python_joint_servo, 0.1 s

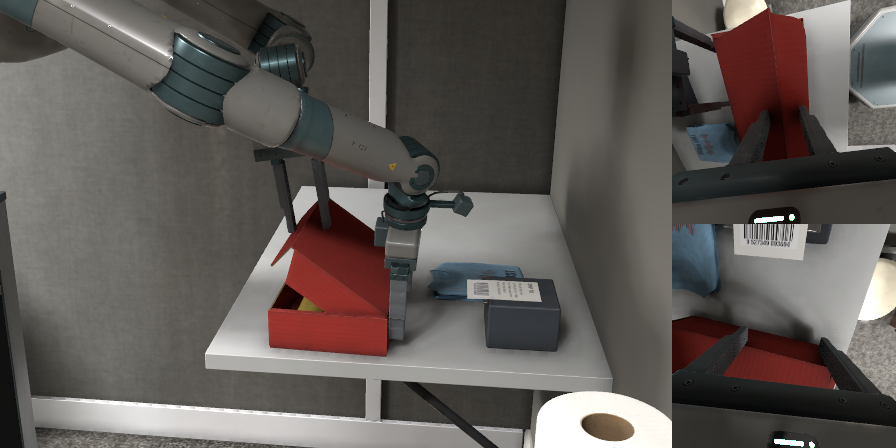R joints 65 13 -97 48 92 -59 35, 702 -76 48, -4 23 -97, -3 -97 -23, 115. L joints 58 16 -83 102 50 -92 -7, 543 -7 161, 16 0 -99, -99 0 -16, 47. Torso joints 898. Base. Camera 768 -1348 634, -13 94 -33, 99 13 0
right.servo_j([1.138, 0.222, -1.695, 0.844, 1.613, -1.024, 0.610])
right.gripper.move(0.115)
left.servo_j([1.016, 0.278, -1.456, 1.782, 0.879, -1.609, -0.125])
left.gripper.move(0.047)
torso.move(0.898)
base.move(0.000, 0.000, 0.000)

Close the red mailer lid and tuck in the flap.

right.servo_j([1.134, 0.233, -1.698, 0.874, 1.608, -1.026, 0.623])
left.servo_j([1.016, 0.278, -1.457, 1.781, 0.871, -1.607, -0.122])
